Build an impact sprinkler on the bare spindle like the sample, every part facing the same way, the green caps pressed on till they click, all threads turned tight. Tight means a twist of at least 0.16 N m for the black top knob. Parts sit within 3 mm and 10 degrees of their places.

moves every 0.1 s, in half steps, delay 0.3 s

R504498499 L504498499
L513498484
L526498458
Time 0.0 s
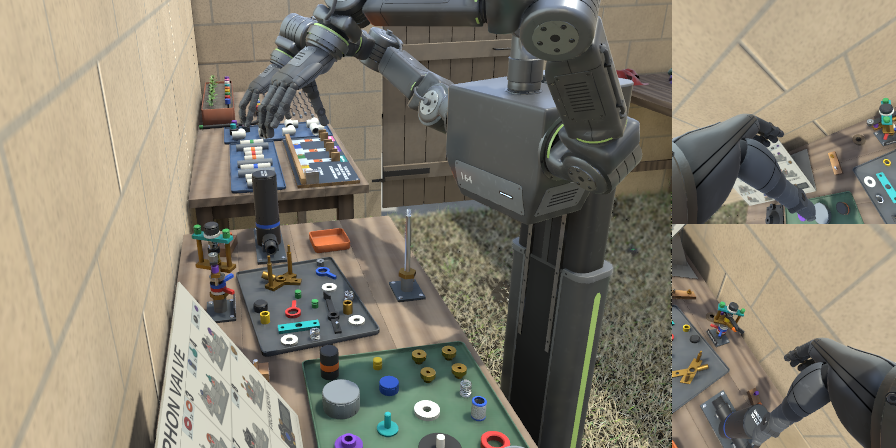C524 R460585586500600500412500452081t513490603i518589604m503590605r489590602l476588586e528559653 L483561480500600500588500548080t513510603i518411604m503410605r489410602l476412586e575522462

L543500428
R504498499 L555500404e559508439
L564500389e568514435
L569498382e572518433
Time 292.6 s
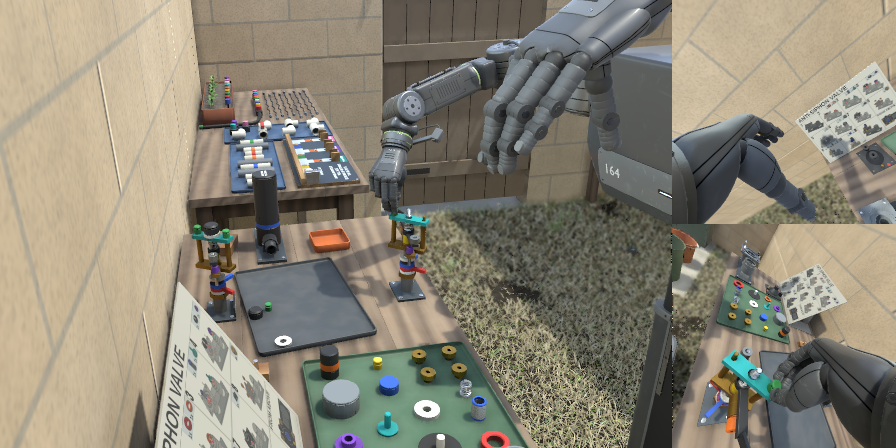C524 R526621539500600499459500409007t513528605i520550605m506545605r492535550l482534545e596561598 L539534357500600500596500529080t513510603i518411604m503410605r489410602l476412586e632515358

Rt502507498i499497499
Rm500498499
R504502499
hold
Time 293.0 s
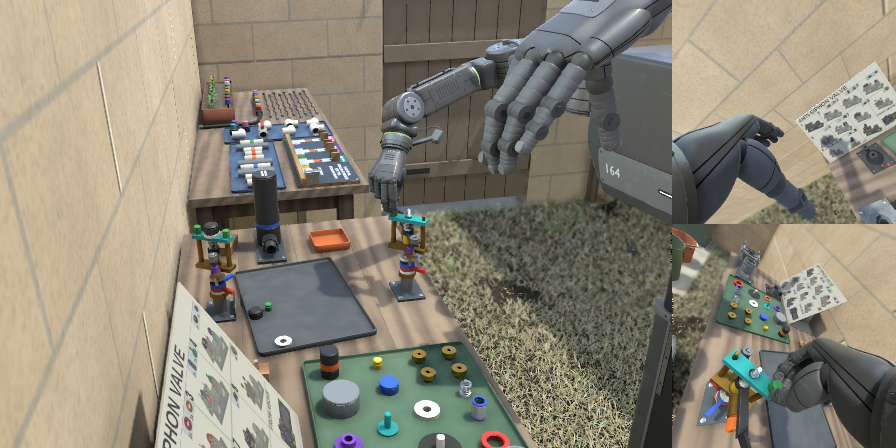C524 R526621539500600499459500409007t512528605i520549605m506545605r492535550l482534545e596561598 L539534357500600500596500529080t513510603i518411604m503410605r489410602l476412586e632515358

Ri500496499r500501500
hold
hold
Rt501505499i499498499m500499500
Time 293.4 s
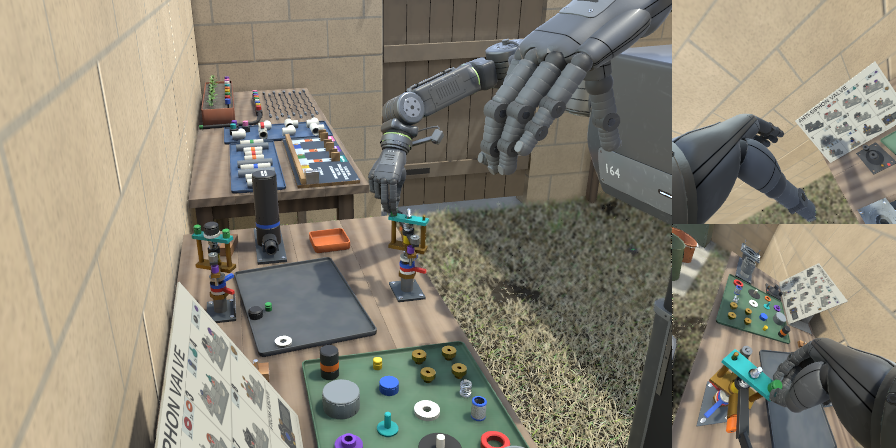C524 R526621539500600499459499409007t512528605i520549605m506545605r492535550l482534545e596561598 L539535357500600500596500529080t513510603i518411604m503410605r489410602l476412586e632515358

Rt500502500i499500500
Rt500499500i500501500m500501500
Rt500499500i500502500m500502500
Rt500498500i500502500m500503500
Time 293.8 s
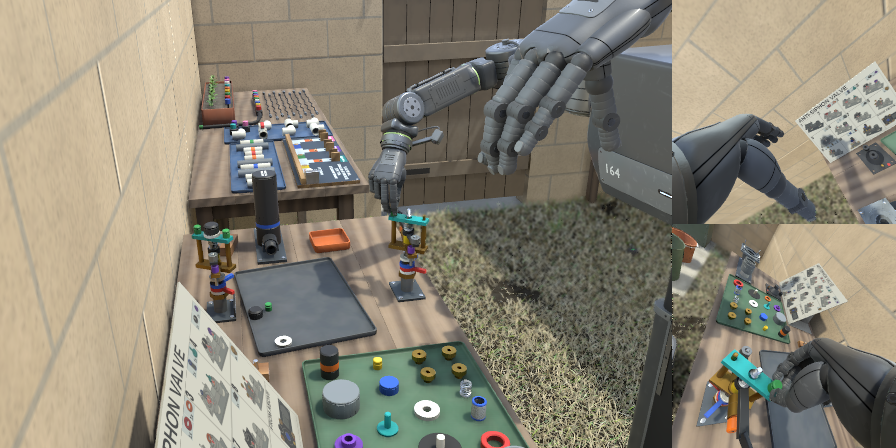C524 R526621539500600499459499409007t512528605i520549605m506546605r492535550l482534545e596561597 L539534357500600500596500529080t513510603i518411604m503410605r489410602l476412586e632515358

Rt500498500i500503500m500503500
Rt501494500i500506500m500509500r500499501l500500501
Rt501496500m500509500r500500502
hold
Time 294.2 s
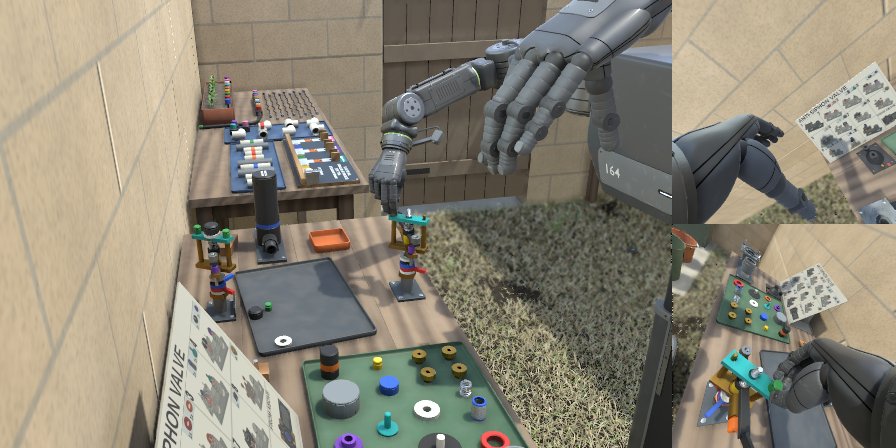C524 R526621539500600499459500409010t512526605i520551605m506547605r492535550l482534545e596561597 L539535357500600500596500529080t513510603i518411604m503410605r489410602l476412586e632515358

Rr500500502l500500501
Rl500500501
Rr500500502l500500501
R502496500l500500501
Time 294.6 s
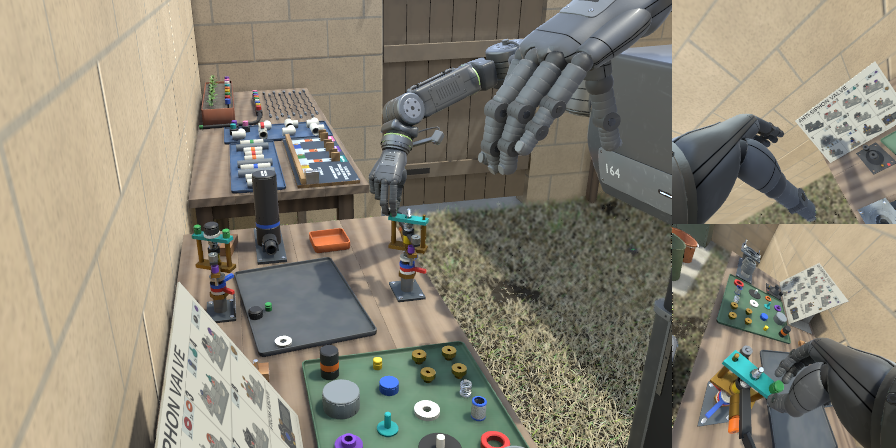C524 R526621539501600499459500409022t513522605i520556605m506556605r492535551l482534546e596561597 L539534357500600500596500529080t513510603i518411604m503410605r489410602l476412586e632515358

R500486500r500500502l500500501
R494478497l500500501
R473472491r500499502l501499502
R450472483r500499501
R427476475
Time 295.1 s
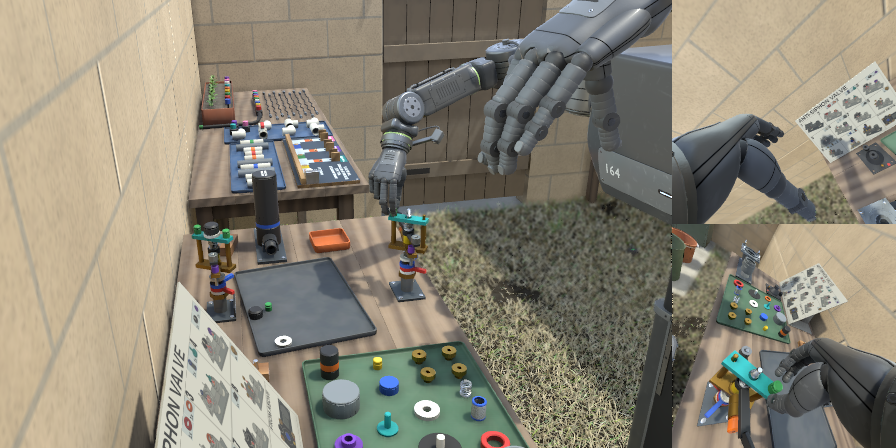C524 R526620539500600499459500409023t513521605i520557605m506557605r492535555l481533548e596561597 L539534357500600500596500529080t513510603i518411604m503410605r489410602l476412586e632515358

R417486474500504500500
R417508474500524500500
R421532478502548500500
R424550479502568502500
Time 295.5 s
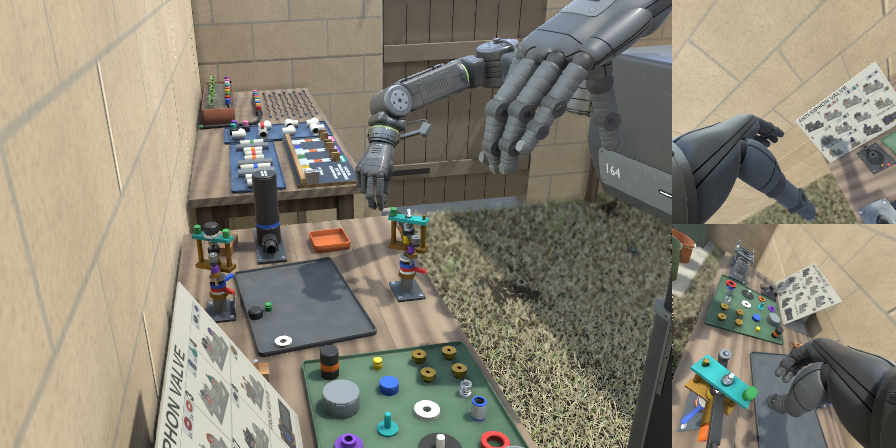C524 R518617537501600499459500409023t513521605i520557605m506557605r492534556l482532550e590560596 L539534357500600500596500529080t513510603i518411604m503410605r489410602l476412586e632515358

R424558481502576502500e440500471
R423562479500580502500e433500464
R421562478500580502500e429500455
R421562478499582504500
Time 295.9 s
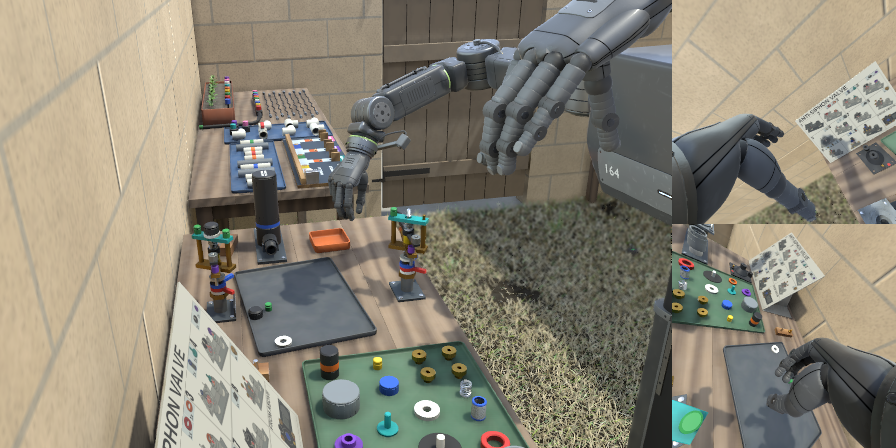C524 R504622533502600500437501423023t513521605i520557605m506557605r492534556l482532550e579559592 L539534357500600500596500529080t513510603i518411604m503410605r489410602l476412586e632515358

R421562478501582504500
R421562478501582504500
R421562478501582504500
R420564480502582502500
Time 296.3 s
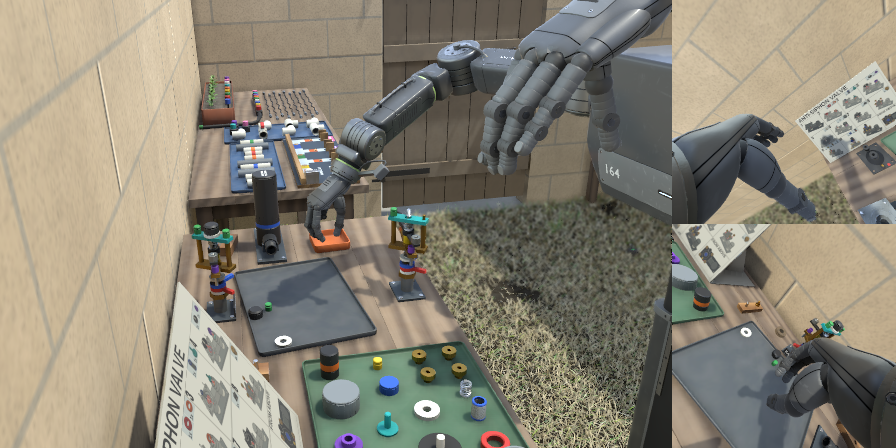C524 R491632530502600500409502458023t513521605i520557605m506557605r492534556l482532550e568560585 L539535357500600500596500529080t513510603i518411604m503410605r489410602l476412586e632515358

R422562481502580502500
R426560481502576502500e431542393
R434554483502570502500
R446544485502560502500
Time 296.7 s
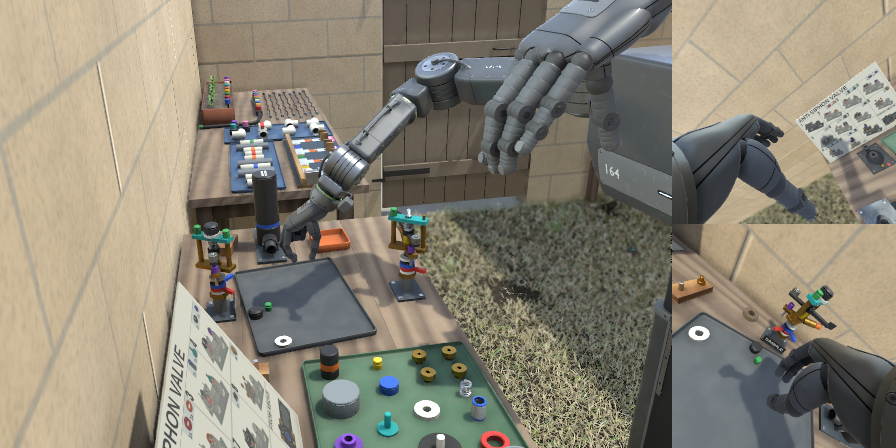C524 R478642527502600499400502501023t513521605i520557605m506557605r492534556l482532550e555564573 L539534357500600500596500529080t513510603i518411604m503410605r489410602l476412586e632515358

R459534489502548502500
R477520494502530502500
R488510498
hold
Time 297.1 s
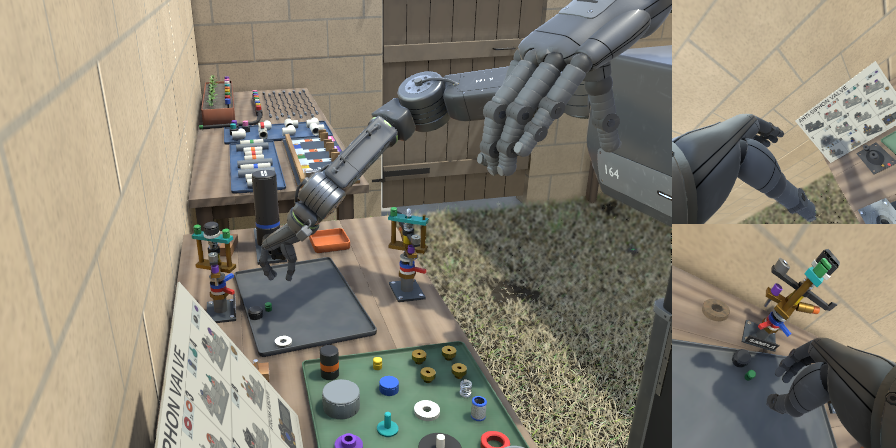C524 R467651524502600499408502538023t513521605i520557605m506557605r492534556l482532550e544571557 L539535356500600500596500529080t513510603i518411604m503410605r489410602l476412586e632515358

hold
hold
hold
hold
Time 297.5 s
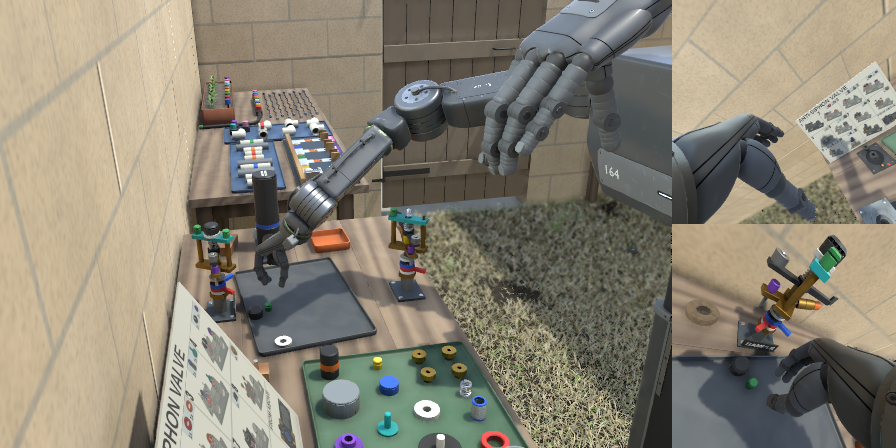C524 R464653523501600499412501547023t513521605i520557605m506557605r492534556l482532550e542574550 L539534356500600500596500529080t513510603i518411604m503410605r489410602l476412586e632515358

R494512489500500502500i500501500
R485526479502500502500
R482542477
R485550479
R492548486
R497538493
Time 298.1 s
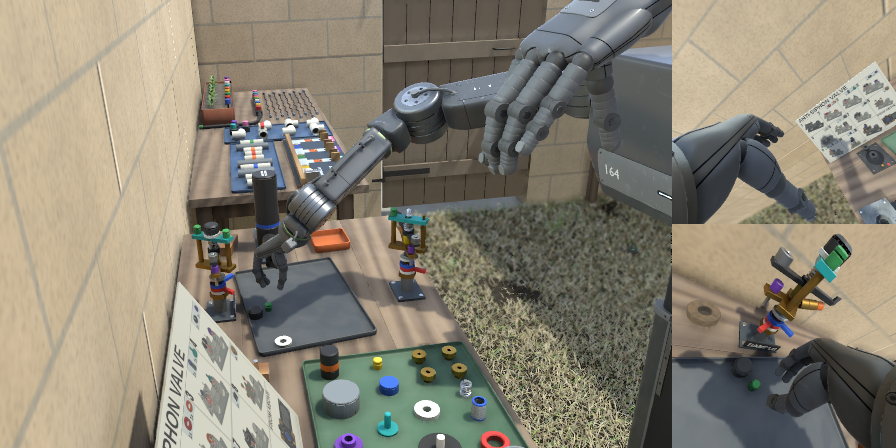C524 R463655522500600500412500547023t513521605i520558605m506557605r492534556l482532550e541576548 L539534357500600500596500529080t513510603i518411604m503410605r489410602l476412586e632515358

R500522498
hold
hold
hold
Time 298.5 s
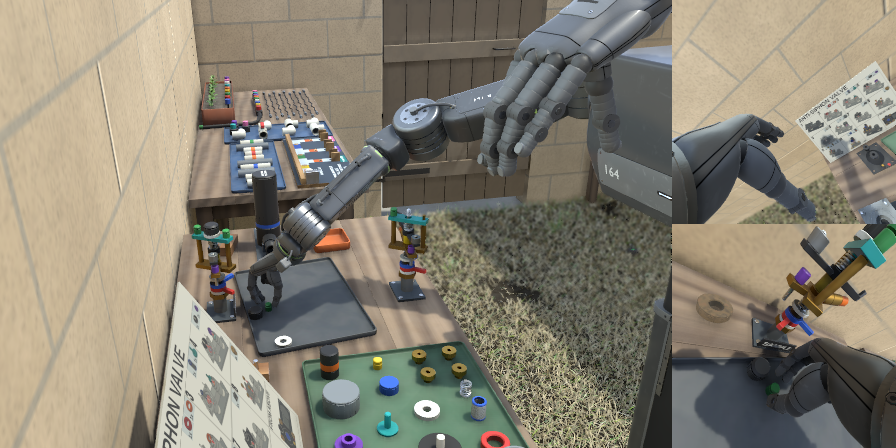C524 R461663519500600500412500547023t513521605i520558605m506557605r492534556l482532550e541582539 L539535356500600500596500529080t513510603i518411604m503410605r489410602l476412586e632515358

hold
Rt500507500i500495500m500495500
hold
Rt500507500i500495500m500494500
Rt500506500i500495500m500494500
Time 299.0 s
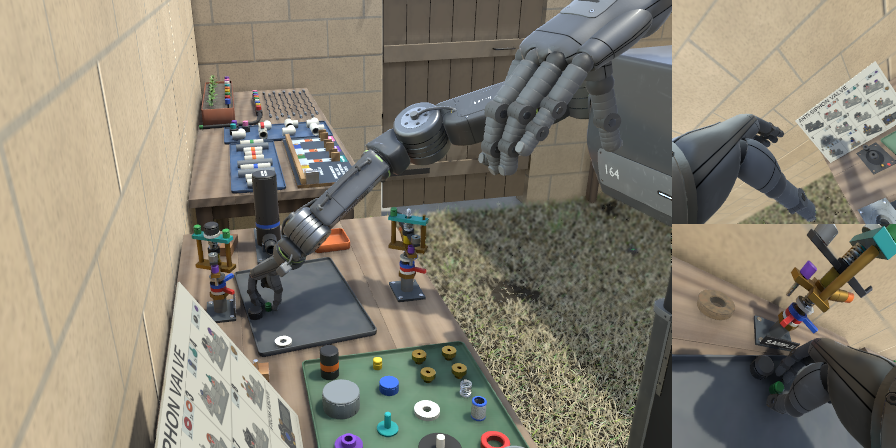C524 R461664519500600500412500547023t513521605i520558605m506557605r492534556l482532550e541583539 L539535356500600500596500529080t513510603i518411604m503410605r489410602l476412586e632515358

Rt500506500i500495500m500494500
Rt500502499i500495500m500499499
Ri500496500
Rt500508497i499498499m499496498
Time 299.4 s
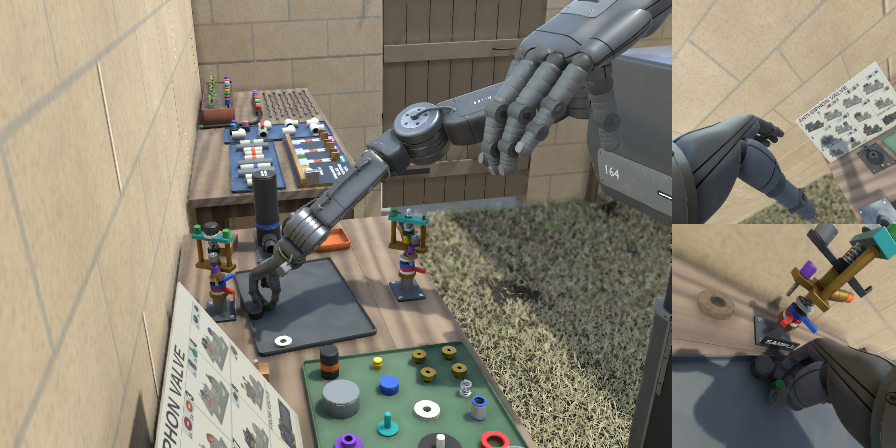C524 R461664519500600500412500547010t513529605i520552605m506551606r492534556l482532550e541583539 L539535356500600500596500529080t513510603i518411604m503410605r489410602l476412586e632515358

R504500501t501513496i499497498m499493498r500500497l500501498
Rt501511497l501500498
R504494501m500495498
R504486503i499496499r500500498l500500498
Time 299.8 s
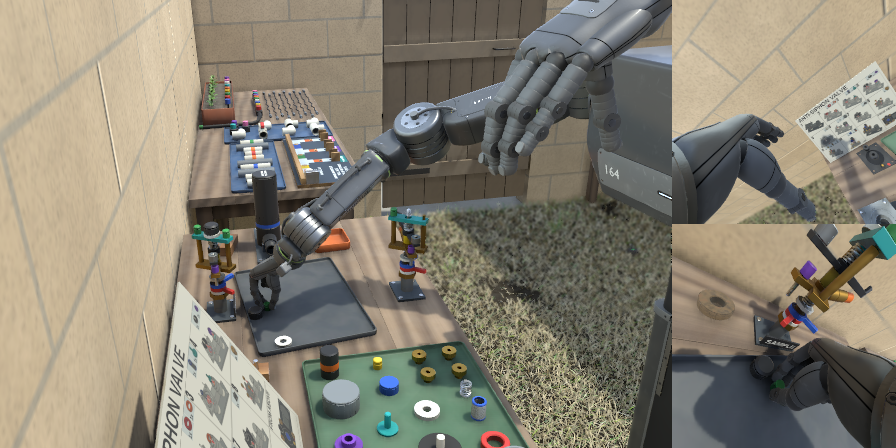C524 R461664519500600500412500547008t513529605i520549606m505550605r492534556l482532550e541583539 L539535356500600500596500529080t513510603i518411604m503410605r489410602l476412586e632515358

R506472503500496500500t500509498m500495498r500500498l500500498
R511458504500490500500e500466535
R523438506500478500500r500500498l500501498e502450559
R535420508500464500500e514436586
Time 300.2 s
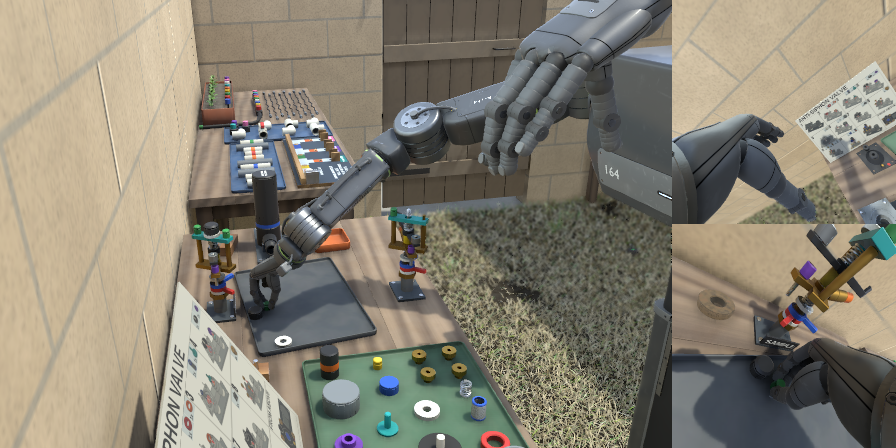C524 R461664519500600500412500547006t513531605i520550605m505549606r492534553l483533547e541582539 L539535356500600500596500529080t513510603i518411604m503410605r489410602l476412586e632515358

R551400513498450500500t500510497m500494498r500501498e530428611
R563380513498438500500t500511496i499495498l500501499e548422624
R574368517498430500500t500512495m500493497r500501498l500501499e560422624
R580360516500424498500l500501499
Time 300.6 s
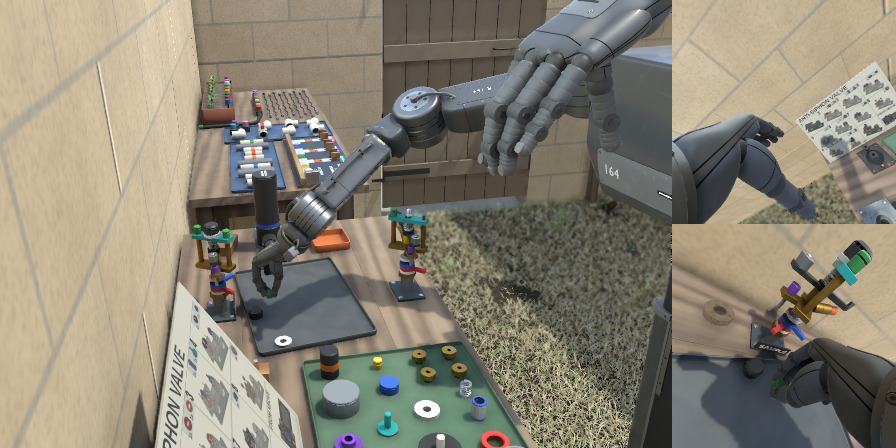C524 R464653520499600501406499534006t513531605i520549605m505550606r492534550l482534545e543572553 L539535356500600500596500529080t513510603i518411604m503410605r489410602l476412586e633515358

R592366518500422498500l500501499
R608378521498420498500t499512496r499501499
R625404526498420498500
R641434528498418500500
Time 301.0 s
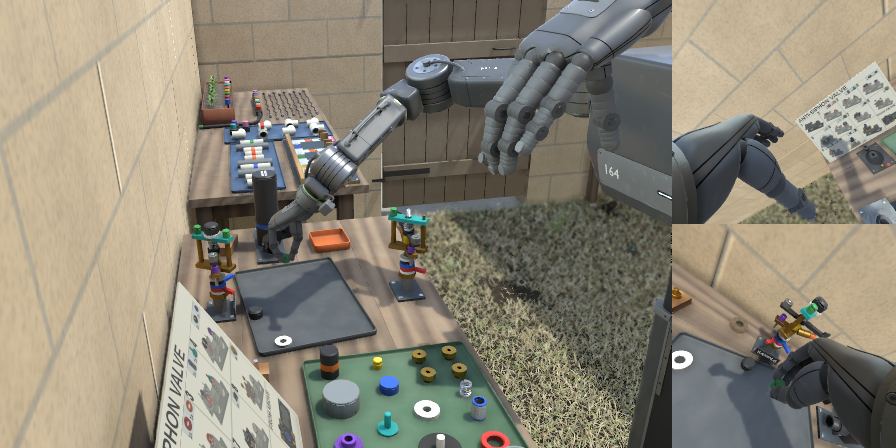C524 R474635522499600500400499502006t513531605i520549605m505549606r492535548l482535544e550563568 L539534357500600500596500529080t513510603i518411604m503410605r489410602l476412586e632515358

R653462532498420500500
R659482533498420498500
R655492531498424498500
R643496529500428498500
